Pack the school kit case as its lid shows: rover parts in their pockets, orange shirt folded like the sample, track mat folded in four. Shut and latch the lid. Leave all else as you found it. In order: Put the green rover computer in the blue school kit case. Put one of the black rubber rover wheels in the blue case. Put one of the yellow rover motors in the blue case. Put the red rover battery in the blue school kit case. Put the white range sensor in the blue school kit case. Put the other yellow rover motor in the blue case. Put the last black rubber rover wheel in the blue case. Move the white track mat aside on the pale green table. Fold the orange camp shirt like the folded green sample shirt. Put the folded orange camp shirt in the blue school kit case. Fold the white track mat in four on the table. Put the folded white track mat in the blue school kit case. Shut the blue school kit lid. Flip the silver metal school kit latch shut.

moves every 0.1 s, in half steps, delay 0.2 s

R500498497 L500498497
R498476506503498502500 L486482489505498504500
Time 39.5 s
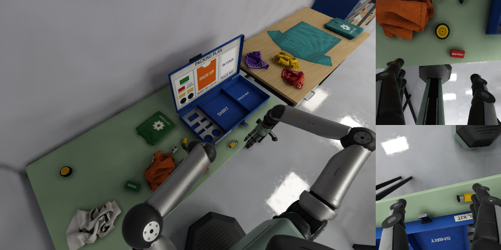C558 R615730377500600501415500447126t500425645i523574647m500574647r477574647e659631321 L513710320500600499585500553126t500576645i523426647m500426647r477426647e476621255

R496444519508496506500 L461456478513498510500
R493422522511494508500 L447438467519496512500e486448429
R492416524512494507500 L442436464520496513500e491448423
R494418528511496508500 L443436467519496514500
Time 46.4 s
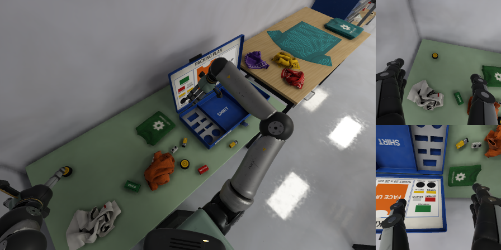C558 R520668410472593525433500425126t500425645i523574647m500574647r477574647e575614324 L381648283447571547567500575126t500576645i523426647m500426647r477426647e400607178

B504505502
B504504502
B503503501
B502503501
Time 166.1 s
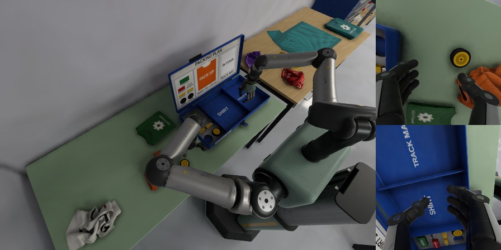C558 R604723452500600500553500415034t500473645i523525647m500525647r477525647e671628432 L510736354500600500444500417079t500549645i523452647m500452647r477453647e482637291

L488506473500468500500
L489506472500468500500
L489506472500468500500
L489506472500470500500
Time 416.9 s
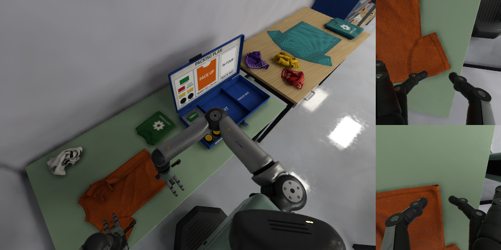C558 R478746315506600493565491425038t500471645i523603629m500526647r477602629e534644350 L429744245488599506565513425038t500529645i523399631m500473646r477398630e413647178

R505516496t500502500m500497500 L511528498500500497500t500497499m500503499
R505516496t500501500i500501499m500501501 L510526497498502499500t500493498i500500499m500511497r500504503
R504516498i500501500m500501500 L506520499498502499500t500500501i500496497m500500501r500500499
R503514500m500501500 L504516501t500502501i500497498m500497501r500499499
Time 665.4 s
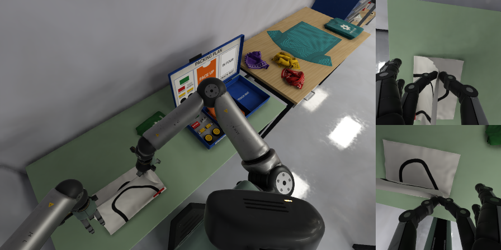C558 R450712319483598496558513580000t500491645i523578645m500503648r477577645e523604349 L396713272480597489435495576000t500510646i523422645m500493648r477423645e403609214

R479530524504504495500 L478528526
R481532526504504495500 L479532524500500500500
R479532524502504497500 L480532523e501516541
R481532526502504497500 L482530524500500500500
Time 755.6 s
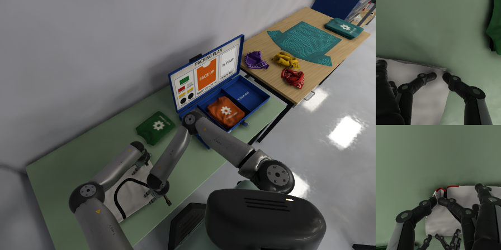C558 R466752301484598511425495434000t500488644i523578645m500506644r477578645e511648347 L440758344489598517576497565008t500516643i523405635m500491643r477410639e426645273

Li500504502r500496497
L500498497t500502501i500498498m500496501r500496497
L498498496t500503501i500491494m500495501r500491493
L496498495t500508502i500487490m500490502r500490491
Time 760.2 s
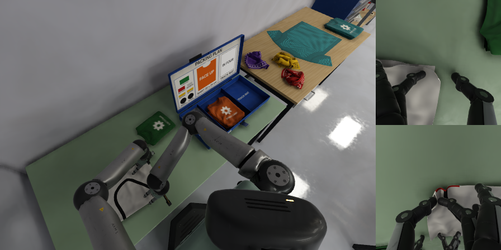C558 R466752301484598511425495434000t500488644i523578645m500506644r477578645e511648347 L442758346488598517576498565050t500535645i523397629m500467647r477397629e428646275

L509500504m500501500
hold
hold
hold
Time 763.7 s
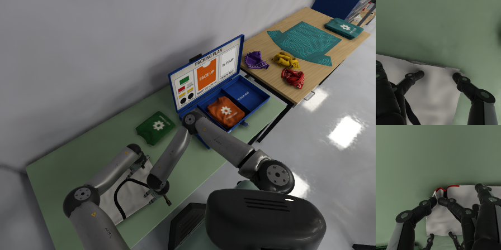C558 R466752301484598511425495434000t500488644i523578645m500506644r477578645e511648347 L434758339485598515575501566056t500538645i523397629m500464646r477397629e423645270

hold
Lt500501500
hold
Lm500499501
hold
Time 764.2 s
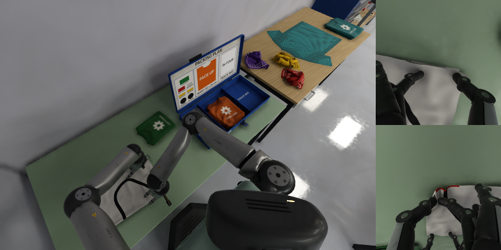C558 R466752301484598512425495434000t500488644i523578645m500506644r477578645e511648347 L434758339485598515575501566056t500538644i523397629m500464646r477397629e423645270

L501506498
Lt500502501
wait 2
L500506497t500499500m500501500
L498508496t500494499i500501501m500510499r500501501
Lt500487498i500504504m500520496r500504504
L498506493t500479496i500507506m500529492r500507506
L496506492t500479495i500507506m500526492r500507506
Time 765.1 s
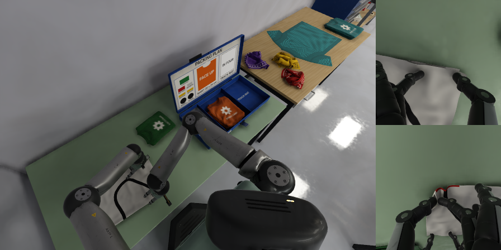C558 R466752301484598511425495434000t500488644i523578645m500506644r477578645e511648348 L434758339485598516575501566051t500536644i523398630m500468646r477398630e423645270

L496506492t500486497i500507505m500512497r500507505
L498504493t500494500i500503502m500502501r500503502
L499502494t500504502i500497498m500491504r500497498
L498502493t500509504i500492493m500485506r500492493
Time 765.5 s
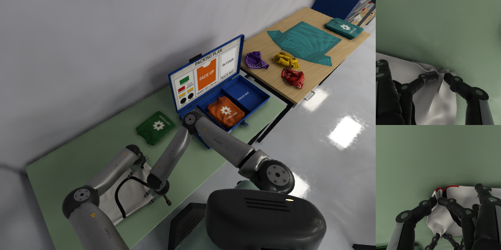C558 R466752301484598511425495434000t500488644i523578645m500506644r477578645e511648348 L433759339486598516575500566007t500518641i523405636m500493639r477405636e422645269

Lt500512504i500492493m500482506r500492493
L498504493t500510504i500494495r500494495
L498506493t500509503m500488503
L498508493t500506503m500492503
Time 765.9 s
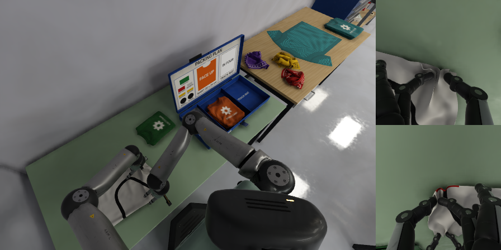C558 R466752301483598512425495434000t500488644i523578645m500506644r477578645e511648347 L432758338486598516575500566023t500522643i523400631m500481645r477400631e421645269

L496510495m500493503
L498510493t500502501m500497501
L498508493t500494499i500502501m500509498r500502501
L498508493t500486495i500505504m500520493r500505504
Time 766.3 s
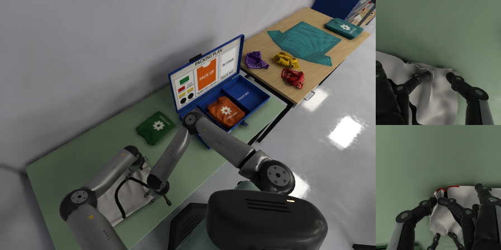C558 R466752301483598512425495434000t500488644i523578645m500506644r477578645e511648347 L432758338486598516575500566030t500525645i523397629m500477646r477397629e421645268

Lt500481494i500506505m500525490r500506505
L499506494t500486496i500506505m500516494r500506505
Lt500494500i500506505m500504500r500506505
Lt500497501i500507505m500500502r500507505
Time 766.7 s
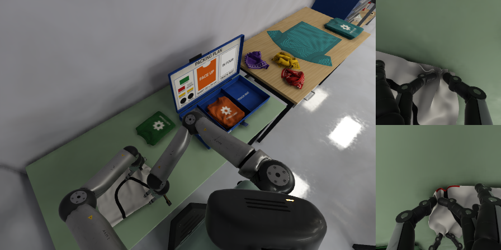C558 R466752301484598511425495434000t500488644i523578645m500506644r477578645e511648348 L431759337486598516575500566004t500515642i523402633m500493641r477402633e421645268

Lt500499501i500507504m500499502r500507504
Li500506504m500498502r500506504
Lt500500501i500504503m500498502r500504503
Lt500501501i500501500m500497502r500501500
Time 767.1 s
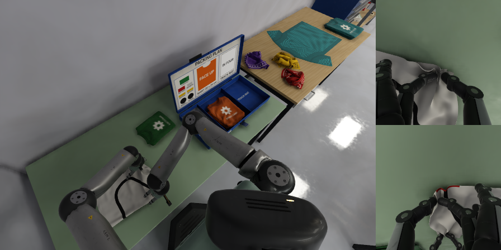C558 R466752301483598512425495434000t500488644i523578645m500506644r477578645e511648348 L431758337486598516575500566006t500514643i523411639m500491644r477411639e421645268

Li500497498r500497498
Li500494496r500494496
Lt500501501i500493495m500497501r500493495
Li500494496r500494496
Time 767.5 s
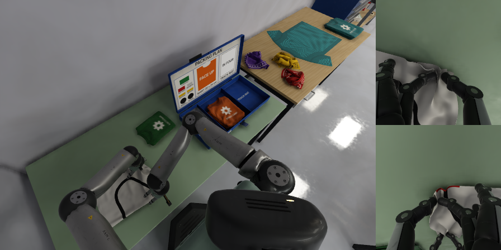C558 R466752301483598511425495434000t500488644i523578645m500506644r477578645e511648348 L431758337486598516575500566007t500514643i523411639m500489645r477411639e421645268

Li500495496m500498501r500495496
Lt500496499m500505498
Lt500491497i500502502m500514494r500502501
L501504496t500486494i500507505m500520490r500507505
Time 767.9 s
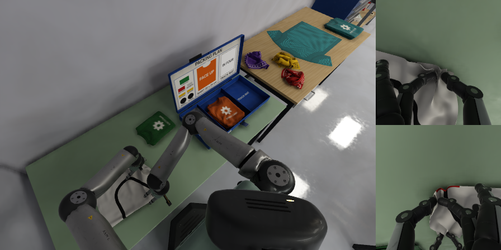C558 R466752301484598511425495434000t500488644i523578645m500506644r477578645e511648347 L431758337486598516575500566008t500514643i523404635m500489645r477404635e421645268

Li500507505
Lt500487495i500506504m500519491r500507504
Li500507504r500507504
Lr500507504
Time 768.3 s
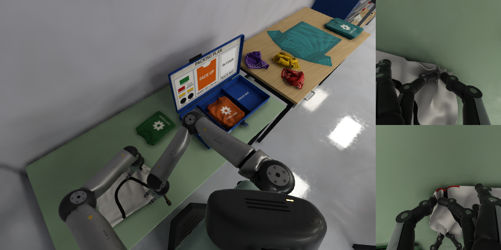C558 R466752301484598511425495434000t500488644i523578645m500506644r477578645e511648348 L431758337486598516575500566004t500512643i523410639m500491644r477410638e421645268

Li500506503r500507504
Lt500487494i500505503m500520490r500507503
Li500505503r500506503
Li500504502
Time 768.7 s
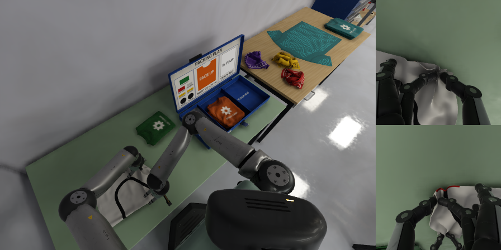C558 R466752301484598511425495434000t500488644i523578645m500506644r477578645e511648348 L431758337485598516575501566003t500512643i523417642m500491644r477417642e421645268

Li500502500
Li500501500
Li500501500
hold
hold
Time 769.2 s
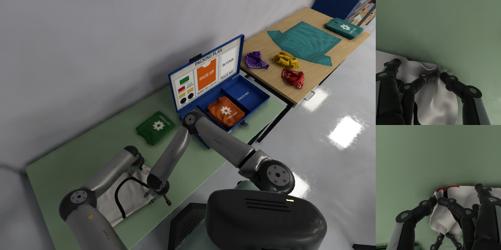C558 R466752301484598511425495434000t500488644i523578645m500506644r477578645e511648348 L431758337485598515575501566003t500512643i523422645m500491644r477418643e421644268

L501498498
L500496497
L500492497
L500488497
L501488498
L501488498
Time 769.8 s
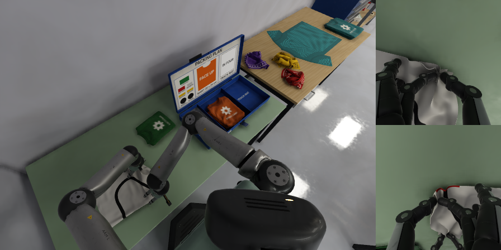C558 R466752301484598511425495434000t500488644i523578645m500506644r477578645e511648348 L431757337485598515575501566003t500512643i523422645m500491644r477421645e420644267

L500488497
L500488497
L500488497
L500488497
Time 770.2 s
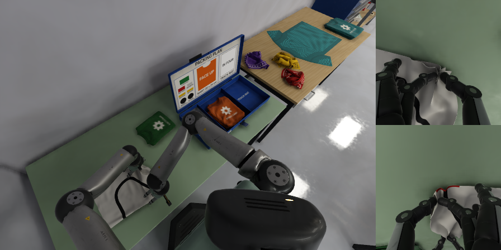C558 R466752301484598511425495434000t500488644i523578645m500506644r477578645e511648347 L430755336485598515575501566003t500512643i523422645m500491644r477422645e419642267

hold
hold
hold
hold
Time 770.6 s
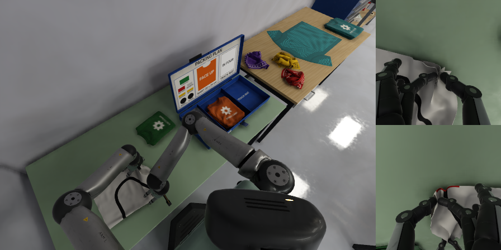C558 R466752301484598511425495434000t500488644i523578645m500506644r477578645e511648347 L430753336485598515575501566003t500512643i523422645m500491644r477422645e419641266

R493490492 L498490496
R484482488 L495484494
R481478486 L493480492
R482478484 L493480492
R482478484 L492480494
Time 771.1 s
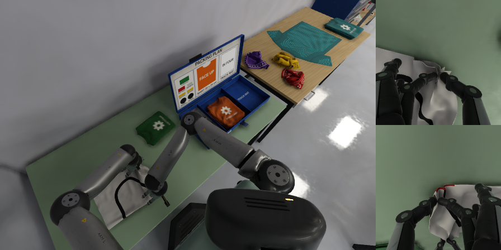C558 R463749299484598511425495434000t500488644i523578645m500506644r477578645e509646346 L429751335485598515575501566003t500512643i523422645m500491644r477422645e418639265

R481478486 L492482494499500502500
R478482486 L490484493
R476484482 L489486492
R476486482 L488488489
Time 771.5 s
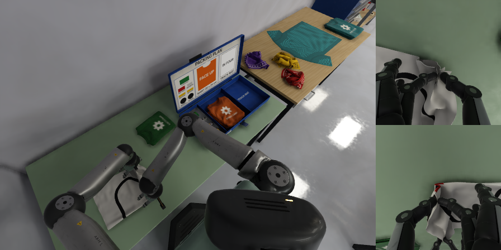C558 R458745296484598511425495434000t500488644i523578645m500506644r477578645e506644342 L427747334485598515575502566003t500512643i523422645m500491644r477422645e416637263

R476486482 L488488489
R476486482 L488486489
R478486483 L490486490
R488492489
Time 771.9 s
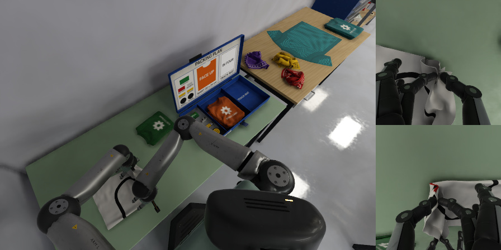C558 R452742292484598511425495434000t500488644i523578645m500506644r477578645e503643338 L423745332485598515575502566003t500512643i523422645m500491644r477422645e414635260

R498496496 L500496497
hold
hold
hold
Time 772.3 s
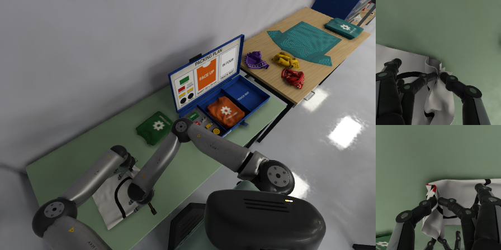C558 R450741291484598511425495434000t500488644i523578645m500506644r477578645e501643336 L422744331485598515575502566003t500512643i523422645m500491644r477422645e414634259

hold
L504498501
R504500501
hold
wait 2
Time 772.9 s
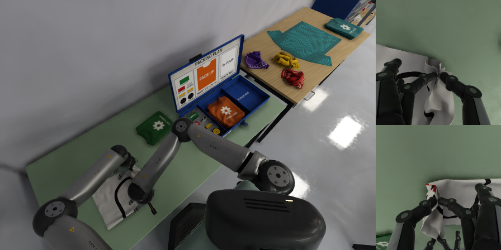C558 R450741291484598511425495434000t500488644i523578645m500506644r477578645e502643336 L423744331485598515575502566003t500512643i523422645m500491644r477422645e414634260

B500504500
B501514500
B502528500
B503541501
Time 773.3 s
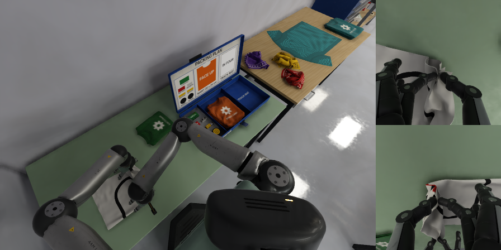C558 R449741290483598511425494434000t500488644i523578645m500506644r477578645e500643335 L421744330484598514575502566003t500512643i523422645m500491644r477422645e412634258

B503550501
Rt500507498 B504554501
B504552501
Rm500493497 L508498503500500500500t500486494 B503546501
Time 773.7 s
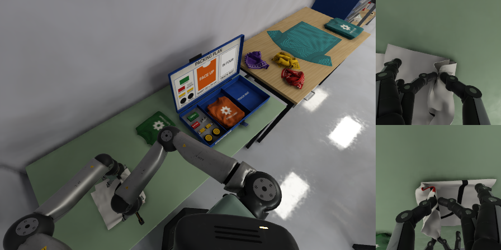C558 R432741276484598511425495434000t500488644i523578645m500506644r477578645e483643322 L404744317485598515575502566003t500512643i523422645m500491644r477422645e396634245

Rt500507497 L508498503 B502534500
Rm500492497 B501521500
hold
hold
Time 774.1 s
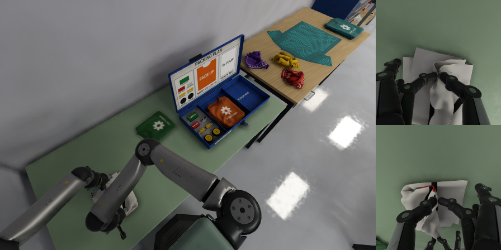C558 R419741266484598512425495434000t500489644i523578645m500506644r477578645e470643313 L391744306485598515575501566003t500512643i523422645m500491645r477422645e383634236

hold
hold
hold
hold
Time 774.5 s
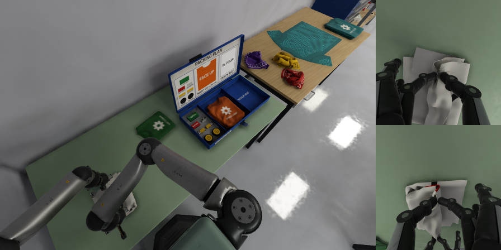C558 R420741267483598511425495434000t500489644i523578645m500506644r477578645e471643313 L392744308485598515575502566003t500512643i523422645m500491645r477422645e383634236

hold
hold
hold
R503498500
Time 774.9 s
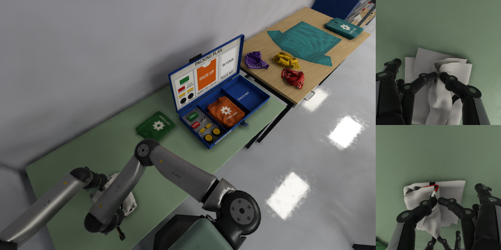C558 R419741267484598511425495434000t500489644i523578645m500506644r477578645e470643312 L391744307485598515575501566003t500512643i523422645m500491645r477422645e383634235

hold
hold
hold
hold
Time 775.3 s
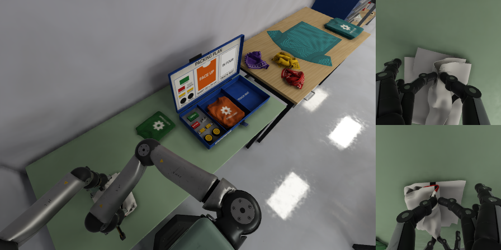C558 R419741267484598511425495434000t500489644i523578645m500506644r477578645e470643312 L391744307485598515575502566003t500512643i523422645m500491645r477422645e383634235

R492504494 L496502495
R480508487 L489508492
R472510484 L486512489
R472512484 L486510489
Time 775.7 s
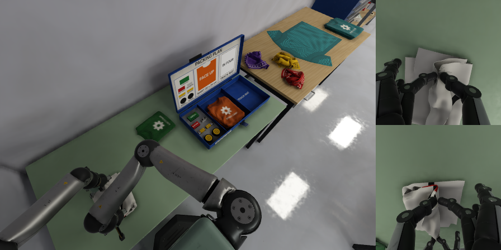C558 R417742265484598511425495434000t500489644i523578645m500506644r477578645e469644310 L390745306485598515575502566003t500512643i523422645m500491645r477422645e382635235

R474512485 L486508489
R475510486 L487510490
R481512488 L492512491
R487514490 L493514492
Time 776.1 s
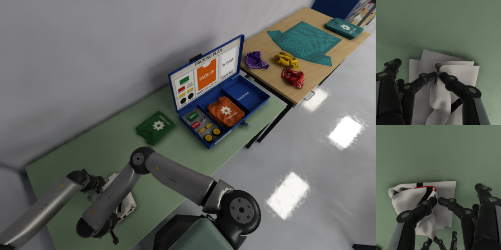C558 R410745262484598511425495434000t500489644i523578645m500506644r477578645e466646304 L386748304485598515575501566003t500512643i523422645m500491645r477422645e381636232

R489514492 L494514495
R489516494 L494514495
R490516493 L494514495
R489516492 L495516494
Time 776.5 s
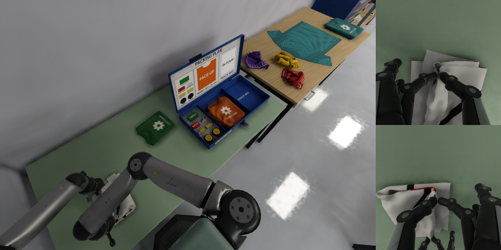C558 R407749260484598511425495434000t500489644i523578645m500506644r477578645e464649300 L384751303485598515575502566003t500512643i523422645m500491645r477422645e380638232

R489516492 L493516492
R490514493 L493514492
R496508495
hold
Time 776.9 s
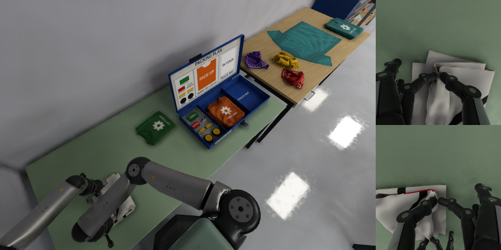C558 R404753259484598511425495434000t500489644i523578645m500506644r477578645e463651297 L382755301485598515575502566003t500512643i523422645m500491645r477422645e380641231

hold
hold
L503498500
hold
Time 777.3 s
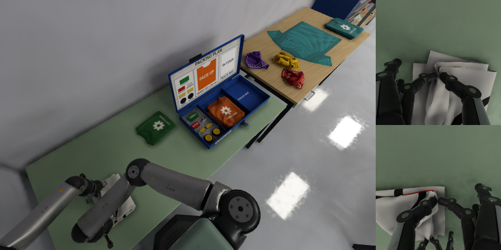C558 R404753259484598511425495434000t500489644i523578645m500506644r477578645e463652297 L382755301485598515575502566003t500512643i523422645m500491645r477422645e380641231

R501500498 L501500498498500503500
R502500497 L498500499494500505500
R504500495497498500500 L498500499492500507500
R501498496 L500500497494500508500t500487494
R501498498 L500500497495500506500t500494497i500494497m500512494r500494497
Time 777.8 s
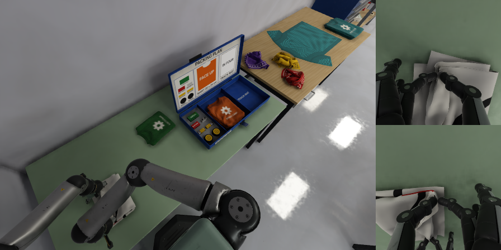C558 R404754258484598511425495434000t500489644i523578645m500506644r477578645e463652297 L382756301483598512575505566003t500511643i523422645m500491645r477422645e382641234

L498498496t500507501i500486492m500495500r500484491
L499498494499500502500t500517502i500481489m500483502r500484490
L499498494498500503500t500518502i500485490m500481502r500487491
L498498496t500513501i500489491r500489491
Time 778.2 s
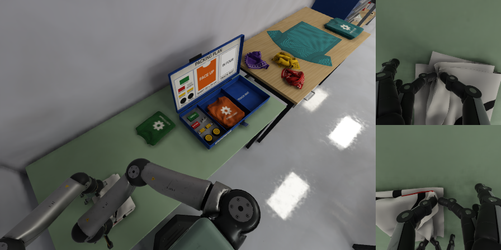C558 R403754258483598510426494434000t500489644i523578645m500506644r477578645e463652296 L381756300479597509575510566008t500514644i523413640m500489645r477412640e382641235

L500496497498500503500i500493494m500494500r500493494
L498498496r500495497
L498498496498498503500t500502500
L498498496t500501500r500498499
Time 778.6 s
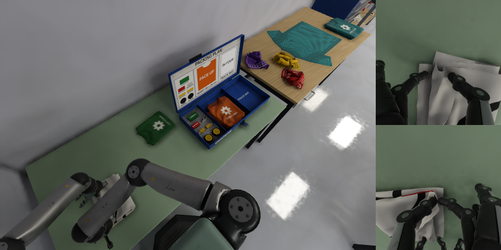C558 R403754258483598510425494434000t500489644i523578645m500506644r477578645e463652296 L380756300477597508575512565039t500529645i523398630m500472646r477400630e383640236

L498498496498500503500
L498498496
L498498496499500502500e500510500
L498498493499500502500e496516495
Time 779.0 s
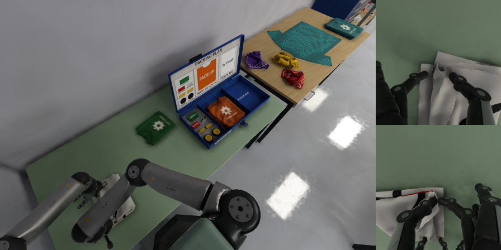C558 R403754258483598510425494434000t500489644i523578645m500506644r477578645e463652296 L379756299475597506574515566040t500530645i523397629m500472646r477397629e383640236

L494498491t500499499e494512491
L493498492e494510491
L495498494e496506495
L496498492e498502499
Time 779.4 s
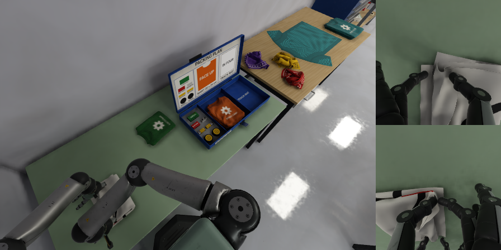C558 R403753258483598510425494434000t500489644i523578645m500506644r477578645e463652296 L377755297475597505574515566040t500530645i523397629m500472646r477397629e382642234

L493498492t500500501
L493498492
L494498491
L496498492
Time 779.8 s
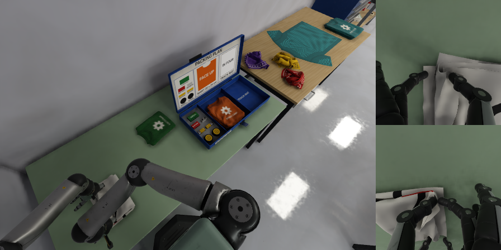C558 R403753258483598510425494434000t500489644i523578645m500506644r477578645e463652297 L376756296475597505574516566040t500530645i523397629m500472646r477397629e381642232

L494498491
L493498492
L493498492
L493498492
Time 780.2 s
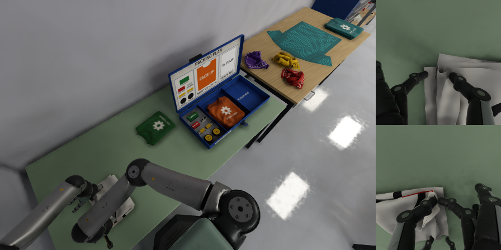C558 R403754258483598510425494434000t500489644i523578645m500506644r477578645e463652297 L374756294475597505574515566040t500530645i523397629m500472646r477397629e380642231

L493498492t500499499
L496498492
L496498492
L493498492
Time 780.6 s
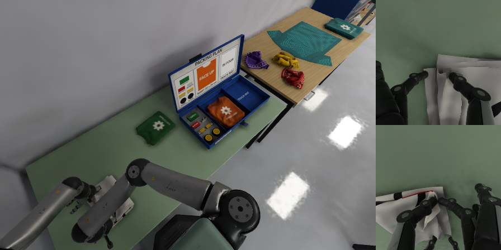C558 R403754258483598510425494434000t500489644i523578645m500506644r477578645e463652297 L372755293475597505574515566040t500530645i523397629m500472646r477397629e379641229

L493498492
L495498494
L496498492
L496498492
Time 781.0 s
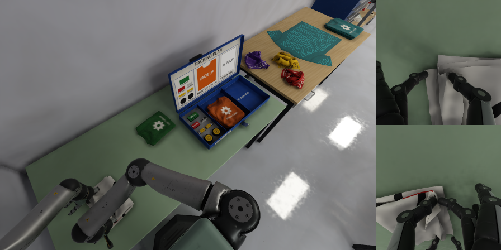C558 R403754258483598510425494434000t500489644i523578645m500506644r477578645e463652297 L370756291475597505574516566039t500529644i523397629m500472646r477397629e378641228

L493498492t500500501
L493498492
L495498494
L498498496
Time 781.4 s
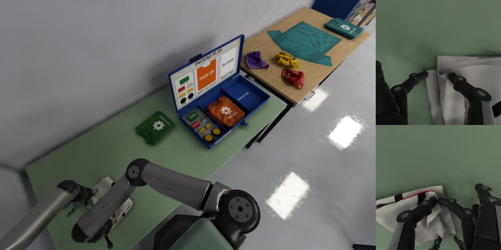C558 R403754258483598510425494434000t500489644i523578645m500506644r477578645e463652297 L368756289475597505574516566040t500529645i523397629m500472646r477397629e377641226

hold
hold
hold
L508500503
L511500506
